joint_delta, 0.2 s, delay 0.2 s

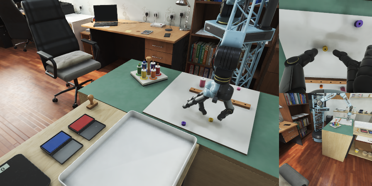R joints -59 57 -10 79 11 45 92, 536 635 836, 0 -1 -100, 69 -73 0, 48, tips 0 -37 176, 30 125 157, 0 34 178, -30 122 160. Torso joints 539. Base. Camera 1014 1182 1390, -19 -81 -56, -97 24 -2

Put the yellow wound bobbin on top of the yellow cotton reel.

R500502501502501495499497t500503500i500500500m500497500r500503497 B500500500
